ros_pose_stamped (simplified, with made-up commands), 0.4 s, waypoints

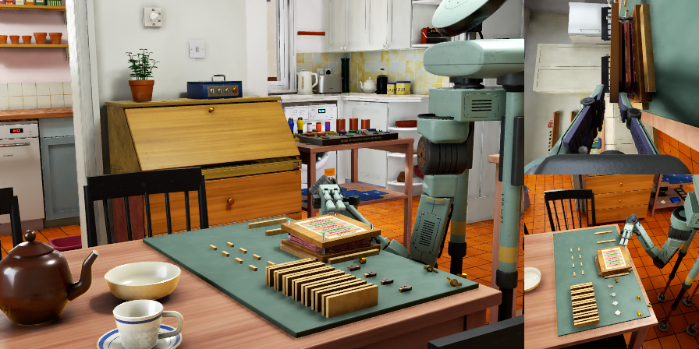R 527 33 824, 11 99 -6, 0 -6 -100, 21. Base. Camera 946 1600 1199, -14 -98 -16, -99 15 -2
pose: {position: {x: 0.5269, y: 0.0326, z: 0.8238}, orientation: {x: -0.727, y: 0.038, z: -0.042, w: 0.684}}
gripper: {position: 0.0210}
base: {forward: 0.0000, left: 0.0000, turn_left: 0.000}

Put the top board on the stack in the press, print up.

pose: {position: {x: 0.5262, y: 0.0330, z: 0.8256}, orientation: {x: -0.736, y: 0.038, z: -0.040, w: 0.674}}
gripper: {position: 0.0281}
base: {forward: 0.0001, left: 0.0000, turn_left: 0.000}
